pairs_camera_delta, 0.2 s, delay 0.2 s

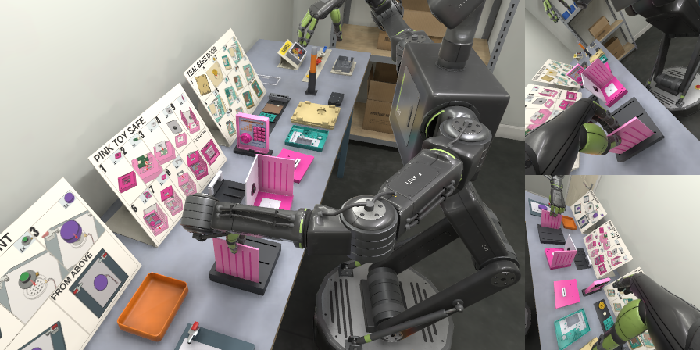R 180 -408 1266, 0 77 64, -94 21 -25, 96, tips 15 -12 123, 21 106 124, 4 106 125, -13 107 122, -28 104 102. L -61 161 956, 1 77 64, -32 61 -73, 1, tips 15 -38 125, 24 -54 126, 6 -54 126, -10 -40 65, -21 -39 59. Base. Camera 880, -1 -77 -64

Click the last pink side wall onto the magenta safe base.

R: position x=+0 y=+0 z=+0 | L: position x=+0 y=-8 z=-7 grip=-1 thumb thumb_x=+2 thumb_y=-18 thumb_z=-7 index index_x=-2 index_y=+7 index_z=-3 middle middle_x=-1 middle_y=+6 middle_z=-4 ring ring_x=+0 ring_y=-1 ring_z=-5 little little_x=+1 little_y=-2 little_z=-5 | base forward=+0 left=+0 turn_left=+0.0
